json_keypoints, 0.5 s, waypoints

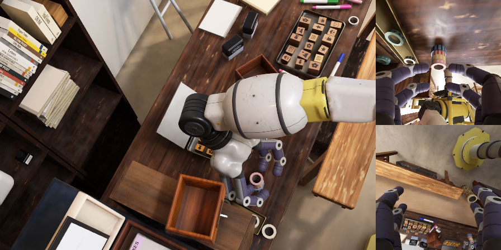R 550 -60 202, 7 16 -98, -93 37 0, 202, tips 29 -117 235, 29 116 235, -29 116 235, -29 -116 235. L 472 625 75, -46 -40 -79, 66 -75 0, 49, tips 30 38 212, 29 -37 212, -29 -37 211, -29 36 211. Camera 200 794 1279, 40 0 -92, -29 -95 -12
{"right": {"points": [542.2, -79.2, 319.7, 653.2, -101.1, 201.8, 447.4, -18.7, 201.3], "thumb": [29.5, -116.6, 234.6], "index": [29.5, 116.4, 234.7], "middle": [-29.5, 116.4, 234.7], "ring": [-29.5, -116.4, 234.7]}, "left": {"points": [527.7, 672.4, 170.2, 495.2, 598.5, 74.8, 449.6, 650.9, 75.1], "thumb": [29.6, 37.7, 211.8], "index": [29.5, -37.3, 212.0], "middle": [-29.5, -37.1, 211.3], "ring": [-29.5, 36.4, 211.0]}}

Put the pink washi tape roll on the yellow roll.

{"right": {"points": [541.9, -79.5, 320.0, 652.9, -101.3, 202.1, 447.0, -18.9, 201.5], "index": [29.5, 116.3, 234.7], "middle": [-29.5, 116.3, 234.7], "ring": [-29.5, -116.3, 234.7]}, "left": {"points": [544.5, 686.9, 257.6, 512.1, 613.1, 162.2, 466.7, 665.3, 162.3], "thumb": [29.6, 38.5, 211.7], "index": [29.5, -37.2, 211.9], "middle": [-29.5, -36.6, 210.6], "ring": [-29.5, 36.8, 211.2]}}
